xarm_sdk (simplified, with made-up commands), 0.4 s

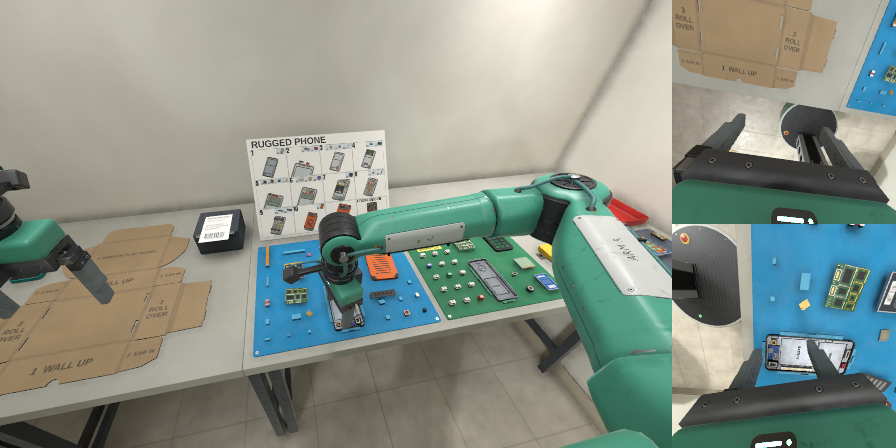R 471 -88 39, 0 0 -100, 97 26 0, 66. L 432 323 236, 0 0 -100, 0 -100 0, 110. Base. Camera 139 -16 551, 77 -15 -62, -19 -98 0
right.set_servo_cartesian([470.8, -87.6, 39.4, 179.9, -0.2, 104.9])
right.set_gripper_position(509)
left.set_servo_cartesian([432.0, 323.4, 236.3, 180.0, 0.1, 0.0])
left.set_gripper_position(850)
base.move(0.0, 0.0, 0.0)

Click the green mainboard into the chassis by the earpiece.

right.set_servo_cartesian([506.6, -45.0, 39.9, 179.8, -0.6, 138.0])
left.set_servo_cartesian([431.9, 323.9, 235.9, 180.0, 0.1, 0.0])
base.move(0.0, -0.1, 0.0)
